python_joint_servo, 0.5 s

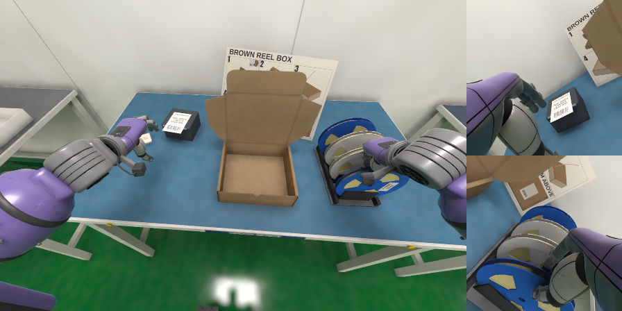R joints 39 62 -27 128 25 -86 33, 446 -328 158, 3 -40 -92, 100 6 0, 10, tips 15 33 125, 21 58 126, 4 58 126, -12 58 122. L joints 14 56 -8 134 9 -58 53, 467 281 173, 42 2 -91, -90 -7 -42, 74, tips 15 -2 125, 21 -91 125, 4 -92 125, -12 -92 122. Torso joints 473. Base. Camera 141 9 556, 62 7 -78, 11 -99 0
right.servo_j([0.679, 1.083, -0.474, 2.242, 0.431, -1.494, 0.574])
right.gripper.move(0.010)
right.move_thumb(0.015, 0.033, 0.125)
right.move_index(0.021, 0.058, 0.126)
right.move_middle(0.004, 0.058, 0.126)
right.move_ring(-0.012, 0.058, 0.122)
left.servo_j([0.238, 0.984, -0.142, 2.334, 0.153, -1.021, 0.933])
left.gripper.move(0.074)
left.move_thumb(0.015, -0.002, 0.125)
left.move_index(0.021, -0.091, 0.125)
left.move_middle(0.004, -0.092, 0.125)
left.move_ring(-0.012, -0.092, 0.122)
torso.move(0.473)
base.move(0.000, 0.000, 0.000)

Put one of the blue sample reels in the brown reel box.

right.servo_j([0.703, 1.089, -0.460, 2.259, 0.460, -1.528, 0.568])
right.gripper.move(0.000)
right.move_thumb(0.019, 0.065, 0.110)
right.move_index(0.020, 0.041, 0.118)
right.move_middle(0.004, 0.050, 0.122)
right.move_ring(-0.012, 0.051, 0.120)
left.servo_j([0.236, 0.985, -0.140, 2.334, 0.153, -1.020, 0.934])
left.move_thumb(0.015, -0.002, 0.124)
